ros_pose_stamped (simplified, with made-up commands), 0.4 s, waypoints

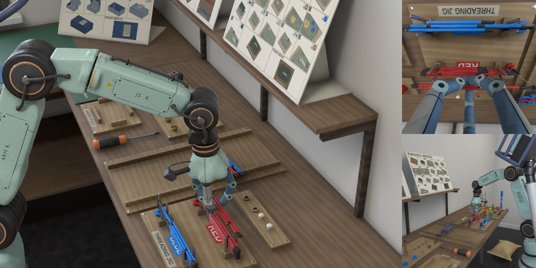R 456 -149 91, 6 -2 -100, 49 87 1, 11, tips 0 -8 147, 7 3 146, -21 13 148. Base. Camera 73 -1149 952, 29 80 -53, 93 -36 -4
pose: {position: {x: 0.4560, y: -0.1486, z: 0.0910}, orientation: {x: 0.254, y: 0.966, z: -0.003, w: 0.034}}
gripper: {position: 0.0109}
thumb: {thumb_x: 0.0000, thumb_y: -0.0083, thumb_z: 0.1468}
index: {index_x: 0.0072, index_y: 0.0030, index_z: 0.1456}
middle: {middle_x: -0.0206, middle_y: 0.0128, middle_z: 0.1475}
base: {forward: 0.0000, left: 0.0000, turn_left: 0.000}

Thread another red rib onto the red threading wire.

pose: {position: {x: 0.4533, y: -0.1512, z: 0.0916}, orientation: {x: 0.254, y: 0.966, z: -0.011, w: 0.038}}
gripper: {position: 0.0000}
thumb: {thumb_x: 0.0000, thumb_y: -0.0039, thumb_z: 0.1448}
index: {index_x: 0.0032, index_y: 0.0015, index_z: 0.1437}
middle: {middle_x: -0.0129, middle_y: 0.0070, middle_z: 0.1445}
base: {forward: -0.0001, left: 0.0000, turn_left: 0.000}
